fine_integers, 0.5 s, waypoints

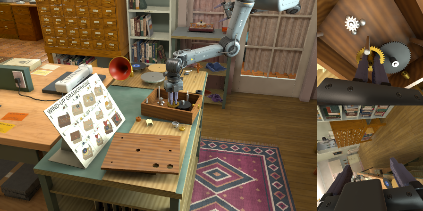R 505 -258 391, 88 -2 -47, -47 -7 -88, 94. L 220 589 81, 0 0 -100, -51 -86 0, 15. Base. Camera -640 1614 798, 60 -63 -49, -73 -69 -1
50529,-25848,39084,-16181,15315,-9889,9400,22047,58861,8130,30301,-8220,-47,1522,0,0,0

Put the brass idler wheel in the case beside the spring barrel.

50524,-25836,39079,-16183,15315,-9888,9400,22087,58863,7192,30300,-8223,-73,0,2,-4,-1
